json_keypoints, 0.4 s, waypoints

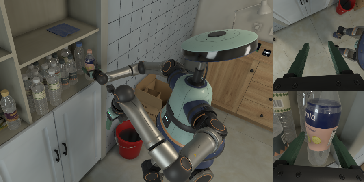R 480 -597 84, 27 -93 -23, -96 -28 -2, 70. L 424 114 266, 6 -34 -94, -91 -41 9, 50. Camera 552 811 988, -22 -76 -61, -97 22 9
{"right": {"points": [447.1, -485.1, 112.1, 523.2, -584.4, 84.7, 436.9, -609.5, 83.2]}, "left": {"points": [416.4, 155.4, 378.5, 391.9, 99.8, 269.3, 455.2, 128.8, 262.7]}}

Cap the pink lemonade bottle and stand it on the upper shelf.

{"right": {"points": [446.8, -485.2, 112.1, 511.4, -587.8, 84.6, 448.4, -606.2, 83.5]}, "left": {"points": [416.4, 155.3, 378.6, 391.8, 99.7, 269.3, 455.2, 128.7, 262.8]}}
